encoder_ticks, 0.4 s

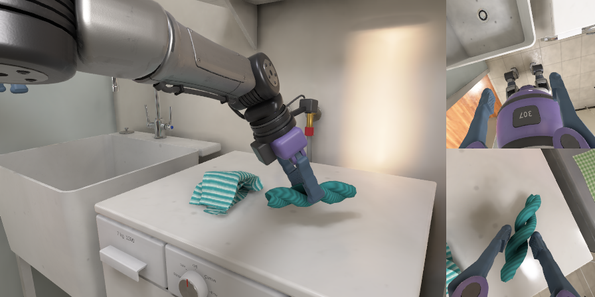R joints 98 67 -110 72 -106 57 49, 592 -618 76, 40 -29 -87, -60 -80 -1, 35. L joints 116 8 -91 96 -64 90 -92, 375 -34 251, 0 0 -100, 0 -100 0, 100. Torso joints 220. Camera 107 -800 273, 78 58 -24, 59 -81 -2
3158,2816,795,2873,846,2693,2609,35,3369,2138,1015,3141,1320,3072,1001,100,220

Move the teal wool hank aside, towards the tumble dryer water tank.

3094,2834,854,2692,1064,2613,2143,26,3369,2138,1015,3142,1320,3073,1001,100,220
